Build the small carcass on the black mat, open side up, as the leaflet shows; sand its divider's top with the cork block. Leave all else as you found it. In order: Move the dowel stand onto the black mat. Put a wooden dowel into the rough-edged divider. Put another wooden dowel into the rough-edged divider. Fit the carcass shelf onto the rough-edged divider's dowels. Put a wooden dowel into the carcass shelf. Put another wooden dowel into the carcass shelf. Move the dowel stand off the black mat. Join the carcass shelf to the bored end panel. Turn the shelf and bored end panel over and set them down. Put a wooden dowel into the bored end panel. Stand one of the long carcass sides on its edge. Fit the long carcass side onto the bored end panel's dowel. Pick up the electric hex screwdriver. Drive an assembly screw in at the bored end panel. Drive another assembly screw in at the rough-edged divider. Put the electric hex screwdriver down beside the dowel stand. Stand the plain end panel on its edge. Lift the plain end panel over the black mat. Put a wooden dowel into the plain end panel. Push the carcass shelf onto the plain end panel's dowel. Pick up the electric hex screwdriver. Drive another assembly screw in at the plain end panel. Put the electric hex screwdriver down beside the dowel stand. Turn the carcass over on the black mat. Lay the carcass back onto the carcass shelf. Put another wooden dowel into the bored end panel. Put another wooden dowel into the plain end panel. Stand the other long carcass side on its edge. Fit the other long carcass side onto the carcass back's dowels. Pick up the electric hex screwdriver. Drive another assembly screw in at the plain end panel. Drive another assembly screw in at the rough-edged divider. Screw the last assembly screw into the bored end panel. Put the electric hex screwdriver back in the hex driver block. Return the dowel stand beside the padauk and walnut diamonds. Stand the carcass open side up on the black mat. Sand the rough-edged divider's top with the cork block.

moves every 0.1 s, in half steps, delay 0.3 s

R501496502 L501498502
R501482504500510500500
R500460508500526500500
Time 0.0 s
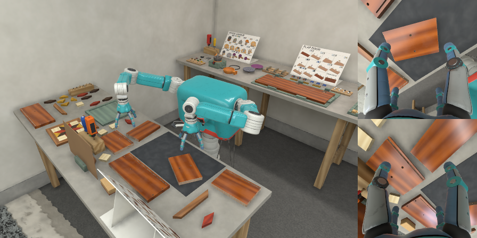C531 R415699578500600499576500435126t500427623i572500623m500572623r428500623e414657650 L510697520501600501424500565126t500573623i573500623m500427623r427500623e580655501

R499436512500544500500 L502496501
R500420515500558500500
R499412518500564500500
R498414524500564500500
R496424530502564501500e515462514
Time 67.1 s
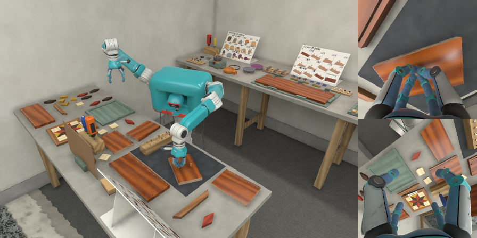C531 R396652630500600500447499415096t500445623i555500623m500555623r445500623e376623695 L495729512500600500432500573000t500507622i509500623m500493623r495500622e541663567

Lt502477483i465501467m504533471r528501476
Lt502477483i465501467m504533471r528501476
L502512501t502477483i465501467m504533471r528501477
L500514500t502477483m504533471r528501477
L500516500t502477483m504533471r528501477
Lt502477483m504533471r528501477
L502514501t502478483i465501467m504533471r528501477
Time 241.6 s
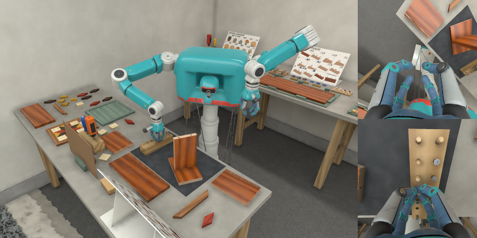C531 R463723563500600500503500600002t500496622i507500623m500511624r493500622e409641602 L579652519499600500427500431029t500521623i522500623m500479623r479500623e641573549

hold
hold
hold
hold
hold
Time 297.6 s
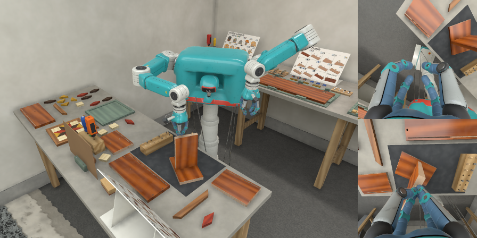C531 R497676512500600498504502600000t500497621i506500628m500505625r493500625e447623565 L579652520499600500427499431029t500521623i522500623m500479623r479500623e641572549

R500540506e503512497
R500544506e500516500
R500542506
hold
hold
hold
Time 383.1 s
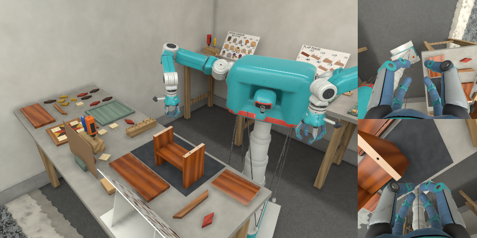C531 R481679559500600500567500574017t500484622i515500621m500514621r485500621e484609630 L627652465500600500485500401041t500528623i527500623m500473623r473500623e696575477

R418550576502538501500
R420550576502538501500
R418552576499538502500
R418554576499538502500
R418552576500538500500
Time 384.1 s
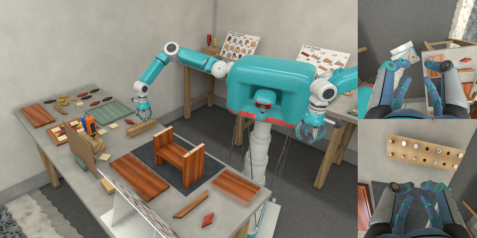C531 R435709601500600500600500509022t500482624i518500623m500518623r482500623e485615635 L627652465500600500485500401041t500528623i527500623m500473623r473500623e696575477

hold
hold
hold
hold
hold
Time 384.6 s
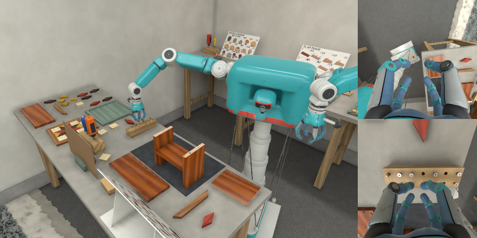C531 R428714607501600500600499498022t500482624i518500623m500518623r482500623e483620632 L627652465500600500485500401041t500528623i527500623m500473623r473500623e696575477

R501498498
hold
hold
R500498500
hold
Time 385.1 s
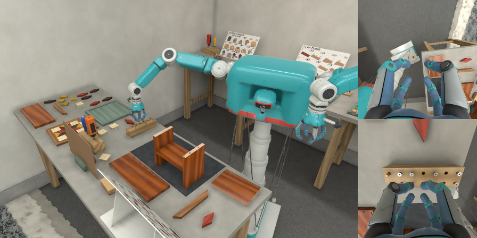C531 R428714607500600500600500498022t500482624i518500623m500518623r482500623e483620632 L627652465500600500485500401041t500528623i527500623m500473623r473500623e696575477

hold
R497502487
R494506476
R497504481
hold
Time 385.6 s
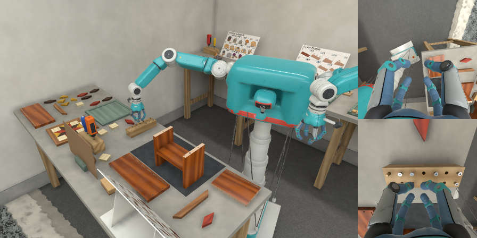C531 R428714606500600500600500498022t500482624i518500623m500518623r482500623e483621631 L627652465500600500485500401041t500528623i527500623m500473623r473500623e696575477

hold
hold
R499498502
hold
R499510502
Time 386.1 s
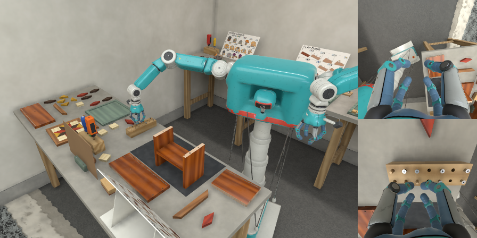C531 R428715603500600500600500498022t500482624i518500623m500518623r482500623e482622630 L627652465500600500485500401041t500528623i527500623m500473623r473500623e696575477

R499532502
R499544502
R500538500
R500522500
R501508502
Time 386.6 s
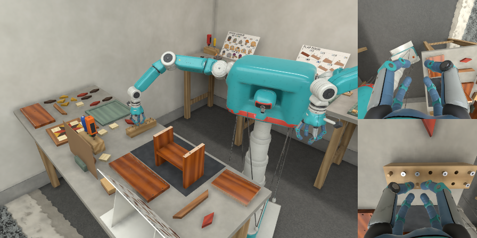C531 R427721603501600500600499498022t500482624i518500623m500518623r482500623e481627629 L627652465500600500485500401041t500528623i527500623m500473623r473500623e696575477

hold
hold
Rt500505499i496500500m500497500r504500500
Rt500505500i495500500m500496500r505500500
Rt500505500i495500500m500496500
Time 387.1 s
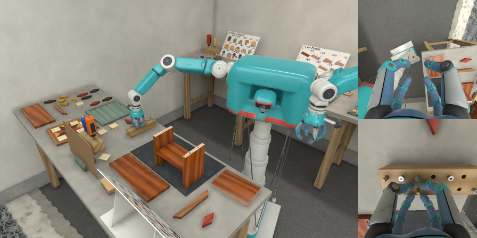C531 R427724603500600500600500498022t500482623i518500623m500518623r482500623e481629628 L627652465500600500485500401041t500528623i527500623m500473623r473500623e696575477

R502500501t500505500i495500500m500496500r505500500
Rt500505500i495500500m500496500r505500500
Rt500505500i495500500m500495500r505500500
Rt500505500i495500500m500495500r505500500
Rt500505500i495500500m500495500r505500500
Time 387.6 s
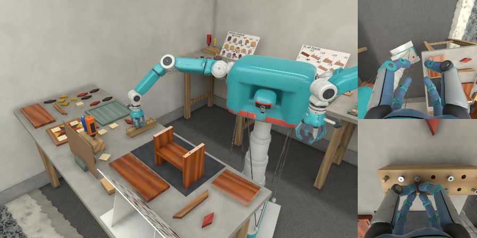C531 R427724603500600500600500498010t500490623i512500623m500513623r488500623e481629628 L627652465500600500485500401041t500528623i527500623m500473623r473500623e696575477

Rt500505497i492500496m500493496r507500496
Rt500514490i479500485m500479485r521500485
Rt500522482i468500472m500468473r531500473
Rt500523481i467500470m500466470r533500470
Rt500522483r532500472
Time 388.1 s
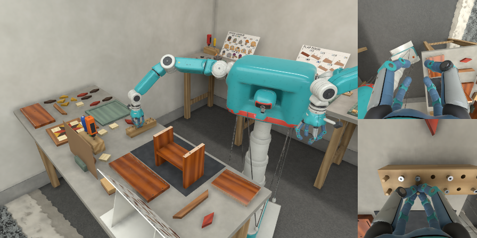C531 R427724603500600500600500498003t500494623i508500623m500510623r492500623e481629628 L627652465500600500485500401041t500528623i527500623m500473623r473500623e696575477

Rm500467471
Rt500520484
Ri469500472m500466471
hold
hold
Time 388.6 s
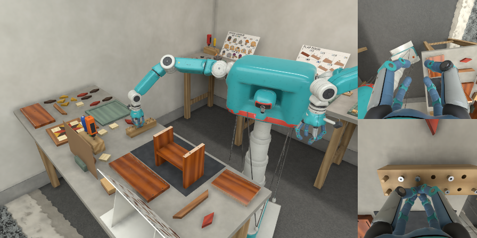C531 R427724603500600500600500498001t500496621i507500622m500510623r493500622e481629628 L627652465500600500485500401041t500528623i527500623m500473623r473500623e696575477

hold
hold
hold
hold
Rt500519485i469501472m500466470r531501473
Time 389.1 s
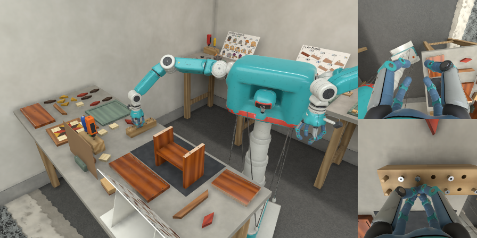C531 R427724603500600500600500498001t500496621i507500622m500510623r493500622e481629628 L627652465500600500485500401041t500528623i527500623m500473623r473500623e696575477

Ri469501472r531501473
Ri469501472r531501473
Ri469502472r531502473
Ri469502472r531502473
Ri469502472r531502472
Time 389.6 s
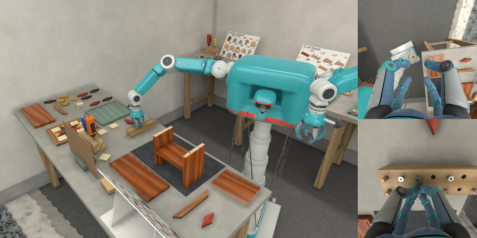C531 R427724603500600500600500498001t500496621i507500622m500510623r493500622e481629628 L627652465500600500485500401041t500528623i527500623m500473623r473500623e696575477

Ri469502472r531502472
Ri469502472r531502472
R502498501i469502472m500465469r531502472
R502488501i469502472r531502472
R502472499i469502472r531502473
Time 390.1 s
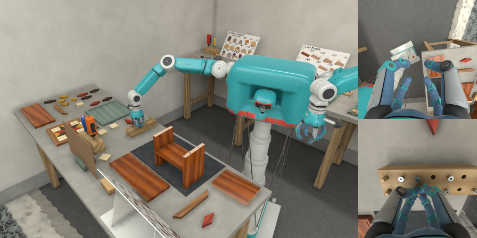C531 R427724603500600500600500498001t500496621i507500622m500510623r493500622e481629628 L627652465500600500485500401041t500528623i527500623m500473623r473500623e696575477

R506444491t500519486i469503472r531503473
R512424476i469503472r531503473
R529424444504500501500i469503473r531503473
R544434410506500502500i469503473r531503473
R550440395506500500500i469503473r531503473
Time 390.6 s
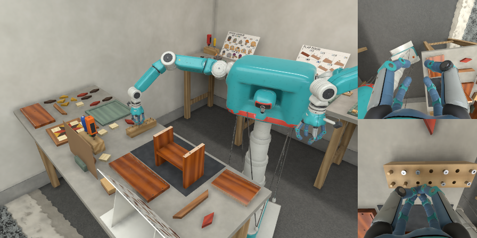C531 R429714601500600500600500498001t500496621i506500622m500511623r494500622e482621630 L627652465500600500485500401041t500528623i527500623m500473623r473500623e696575477

R550440393506500500500i469503473m500465468r531503473
R552442394506500500500i469503473r531503473
R552442394504500499500t500518486i469503472r531503473e487498455
R552442394504500499500i469503473r531503473e485504446
R550442395506500502500i469503473r531503473e485510438
